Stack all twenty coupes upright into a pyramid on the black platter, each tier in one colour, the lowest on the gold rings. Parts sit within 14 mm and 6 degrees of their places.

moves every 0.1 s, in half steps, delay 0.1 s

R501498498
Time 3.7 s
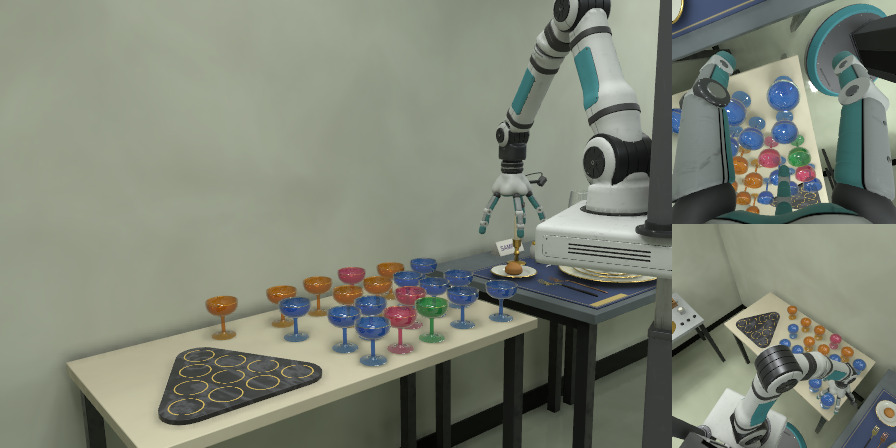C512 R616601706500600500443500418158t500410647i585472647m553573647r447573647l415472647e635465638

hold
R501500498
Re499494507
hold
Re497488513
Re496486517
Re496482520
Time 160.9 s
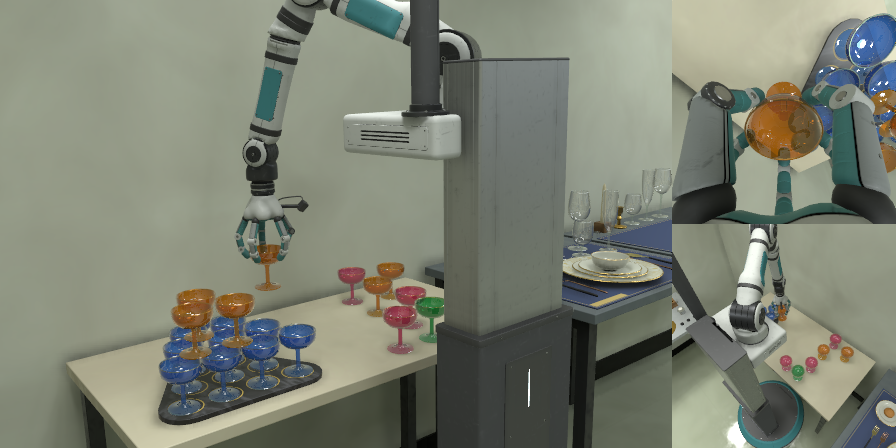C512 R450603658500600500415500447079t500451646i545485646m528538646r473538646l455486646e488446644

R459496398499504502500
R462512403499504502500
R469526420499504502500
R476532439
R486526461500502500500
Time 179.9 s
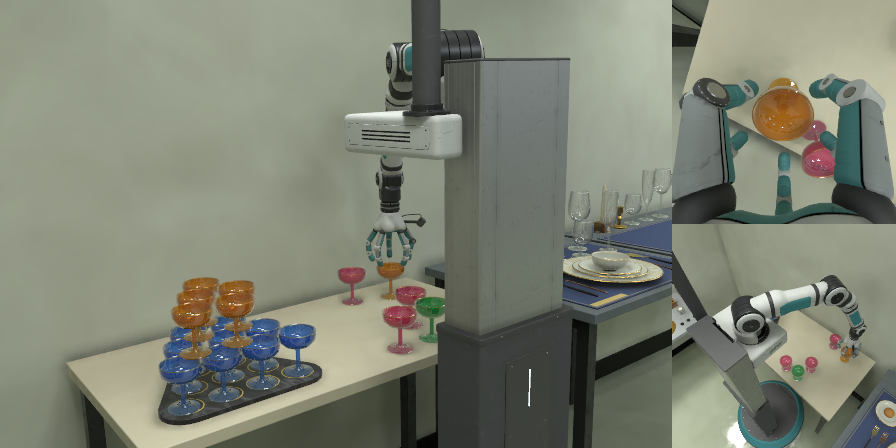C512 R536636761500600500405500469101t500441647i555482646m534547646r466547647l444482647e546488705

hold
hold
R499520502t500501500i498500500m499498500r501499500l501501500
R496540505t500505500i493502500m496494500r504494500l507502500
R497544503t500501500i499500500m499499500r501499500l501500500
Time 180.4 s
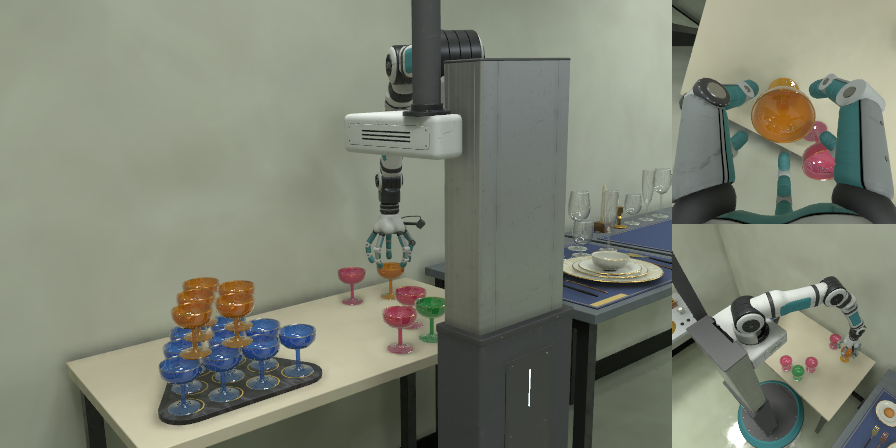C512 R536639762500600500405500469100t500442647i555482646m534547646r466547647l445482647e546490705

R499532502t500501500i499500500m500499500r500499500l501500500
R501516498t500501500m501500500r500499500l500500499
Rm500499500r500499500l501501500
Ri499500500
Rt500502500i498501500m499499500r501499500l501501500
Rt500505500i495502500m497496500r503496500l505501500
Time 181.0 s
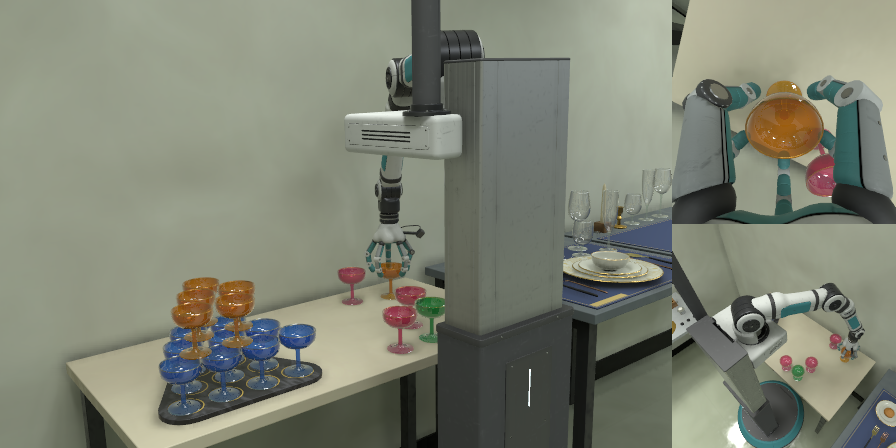C512 R536645762500600500405500469094t500445647i552483646m533544646r468544647l448483647e545498704

Rl505501500
Rt500505500i495502500m497496500r503496500l505501500
Rt500506500i496502500m497496500r503496500l505502500
Rt500501500i499500500m499500500r501499500l501501500
Rt500506498i492502498m495493498r505493498l508503498
Rt500512497i483505496m489485496r511486496l516505496
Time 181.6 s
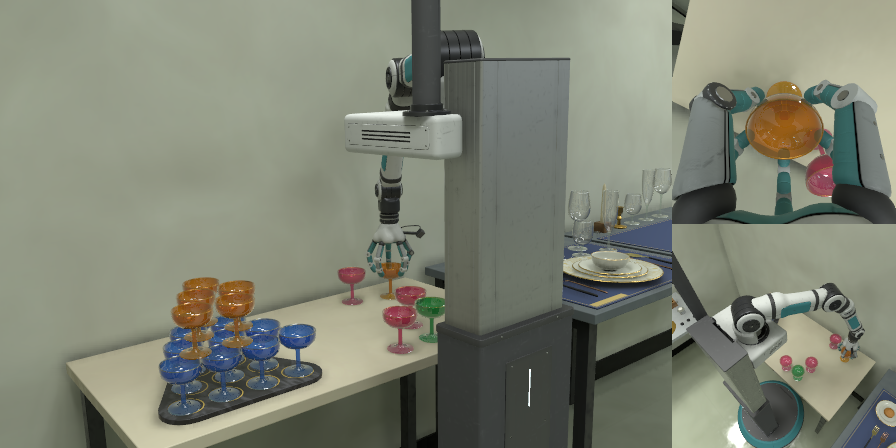C512 R536645762500600500405500469081t500452646i546485646m529539646r472539646l455486646e545498704

R500496497t500517496i478507494m486481494r514481494l521507494
R500486497t500516496
R500472497r513483494
R498454496i479506494
R498440487t500515496
R489426470
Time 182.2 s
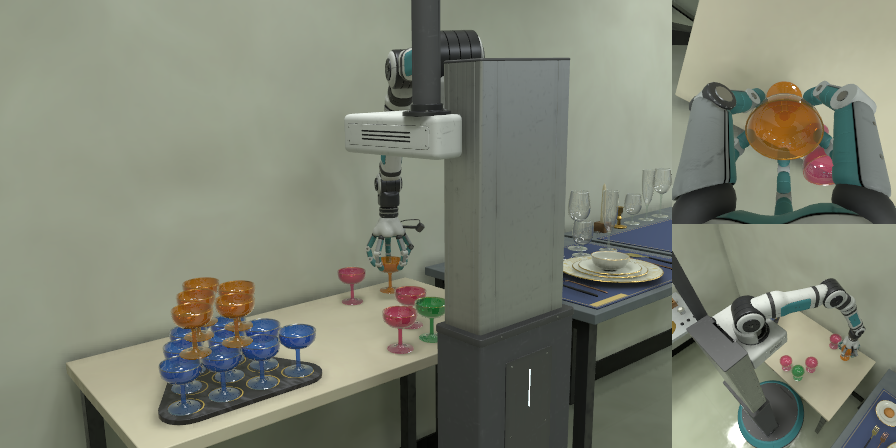C512 R535636761500600500405500469079t500452646i546486646m528539646r472538646l456486646e545489704

R481418449500498500500
R471418433
R465426422498496499500
R460438412
R455450408497494500500
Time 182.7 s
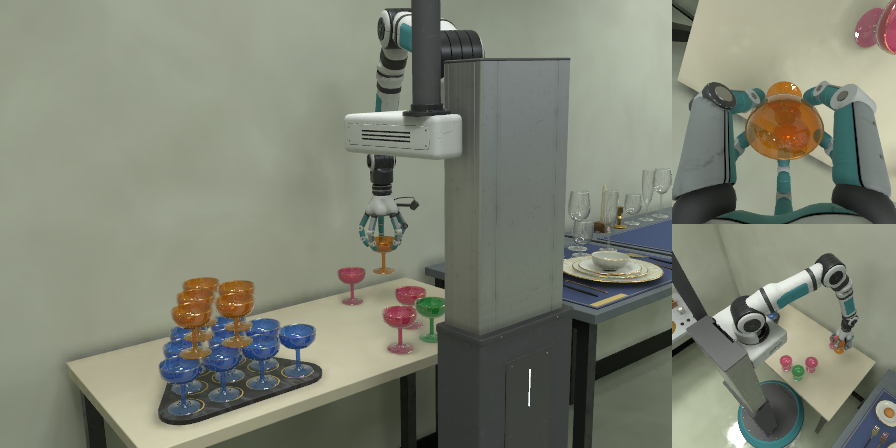C512 R527617743500600500406501467079t500452646i546486646m528539646r472538646l456486646e539463699

R452460406499492502500i479505494m488482494r514484494
R449468403500492500500
R446472403500494500500
R446474403497492500500
R446476403497490500500
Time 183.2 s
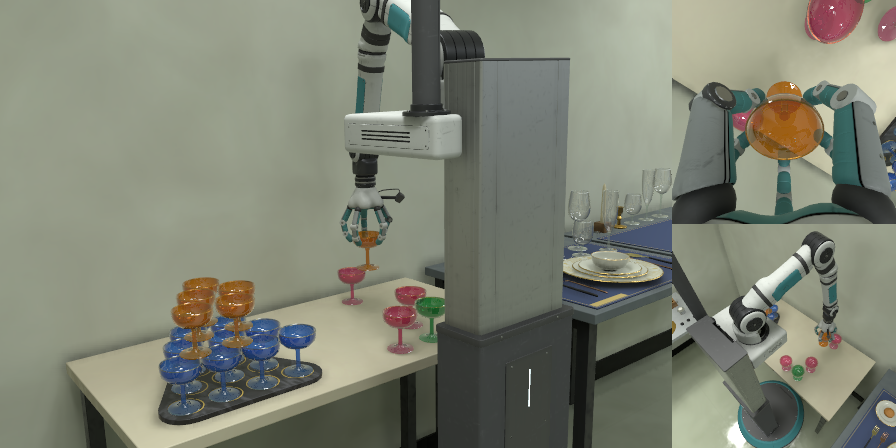C512 R514609718500600500408500461079t500452646i546485646m529538646r472538646l456486646e527449688

R446480403499490502500
R445482402499490502500
R446482403500490500500
R446484403500490500500
R446484403499490502500l519505494
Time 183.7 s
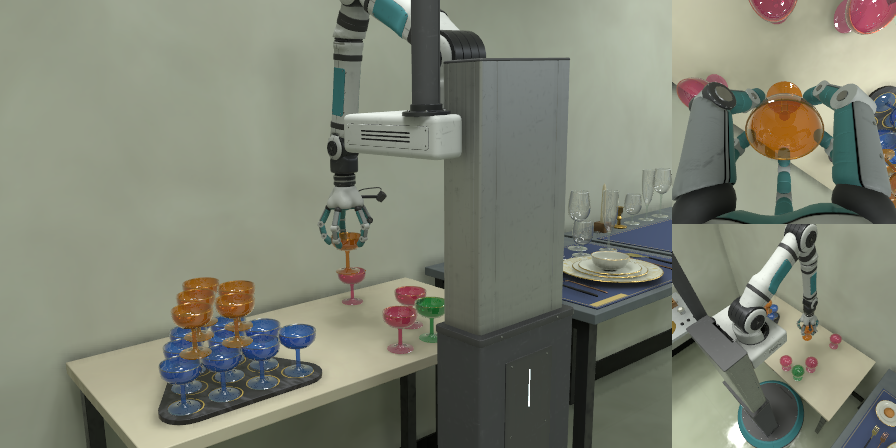C512 R500605695500600501412501453079t500452646i546485646m529538646r472538646l456486646e516443678

R448486402499490502500
R448484402499490502500
R448484402500490500500
R449484403500490500500
R448486402499490502500
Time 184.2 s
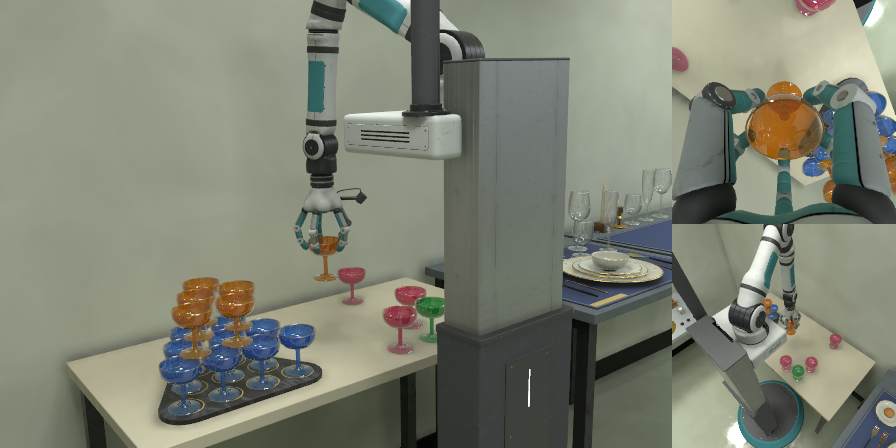C512 R484601666500600501417501445079t500452646i546485646m529538646r472538646l456486646e500438656

R449486400497490500500
R448486402500490500500
R446488403500492500500
R448492402499492502500
R449500403499492502500
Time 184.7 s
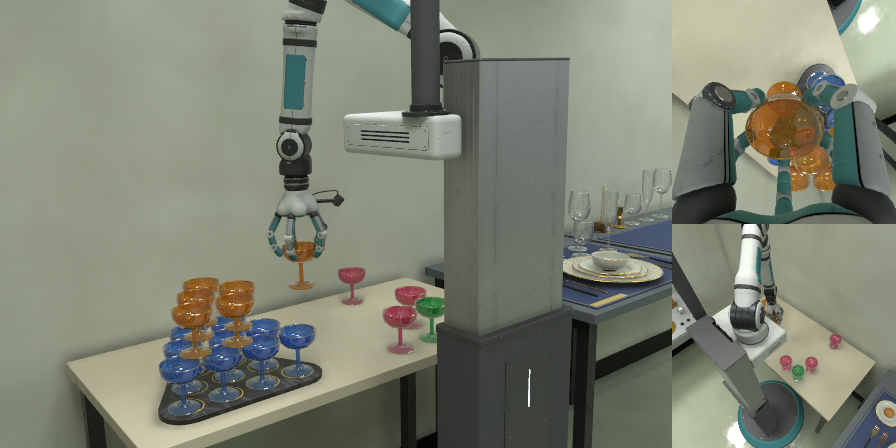C512 R471598642501600501421501438079t500452646i546485646m529538646r472538646l456486646e493436638

R452514406499494502500
R454528413497496500500
R462536428497496500500
R472538447499496502500
R483530467
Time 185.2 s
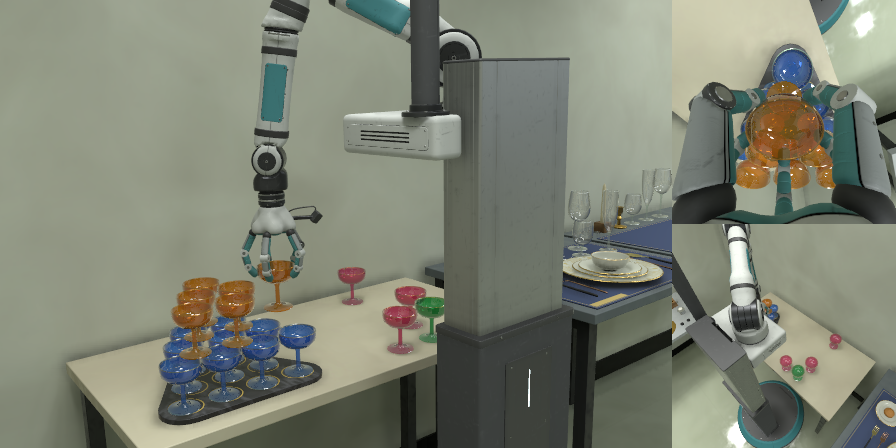C512 R459606618500600500425500434079t500452646i546485646m529538646r472538646l456486646e484444618

R492518482499498502500
R498508493
hold
R503498500500500500500
hold
